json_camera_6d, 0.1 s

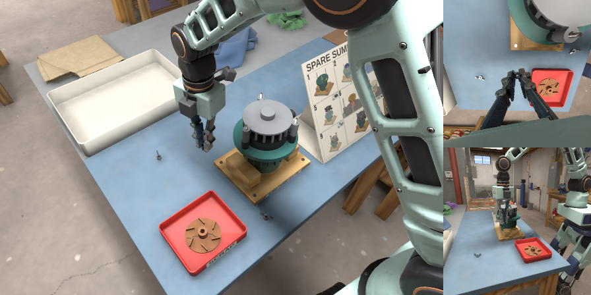R -44 -14 758, 1 64 77, 81 44 -38, 12. Base. Camera 724, -3 -65 -76
{"arm": {"position": [-0.044, -0.014, 0.758], "rotation": [0.580, -0.630, 0.516, 0.814, 0.438, -0.382], "gripper": 0.012}, "base": [0.000, 0.000, 0.000]}

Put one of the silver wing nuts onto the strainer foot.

{"arm": {"position": [-0.025, -0.047, 0.720], "rotation": [0.259, -0.740, 0.621, 0.966, 0.184, -0.183], "gripper": 0.009}, "base": [0.000, 0.000, 0.000]}
